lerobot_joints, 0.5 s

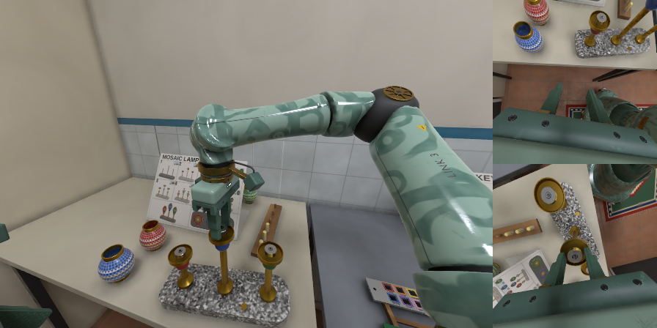R joints 150 38 -120 109 153 -98 55, 472 -182 226, 0 0 -100, -55 83 0, 35. L joints 88 42 -55 123 119 -105 -134, 483 97 180, 23 -45 -86, -89 -46 0, 45. Torso joints 207. Base. Head -36 20. Camera 201 -55 481, 76 -55 -34, -59 -81 0
{"right_j1.pos": 149.9, "right_j2.pos": 38.1, "right_j3.pos": -119.6, "right_j4.pos": 108.7, "right_j5.pos": 153.4, "right_j6.pos": -98.4, "right_j7.pos": 55.2, "right_grip.pos": 32, "left_j1.pos": 87.8, "left_j2.pos": 42.5, "left_j3.pos": -54.6, "left_j4.pos": 122.9, "left_j5.pos": 118.6, "left_j6.pos": -105.5, "left_j7.pos": -133.6, "left_grip.pos": 41, "t1.pos": 207.2, "forward.pos": 0.0, "left.pos": 0.0, "turn_left.pos": 0.0, "pan.pos": -36.0, "tilt.pos": 20.1}

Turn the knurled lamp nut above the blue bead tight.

{"right_j1.pos": 144.8, "right_j2.pos": 40.2, "right_j3.pos": -112.9, "right_j4.pos": 109.2, "right_j5.pos": 152.2, "right_j6.pos": -103.6, "right_j7.pos": 36.1, "right_grip.pos": 32, "left_j1.pos": 87.8, "left_j2.pos": 42.5, "left_j3.pos": -54.6, "left_j4.pos": 122.9, "left_j5.pos": 118.6, "left_j6.pos": -105.5, "left_j7.pos": -133.6, "left_grip.pos": 41, "t1.pos": 207.2, "forward.pos": 0.0, "left.pos": 0.0, "turn_left.pos": 0.0, "pan.pos": -35.9, "tilt.pos": 20.1}
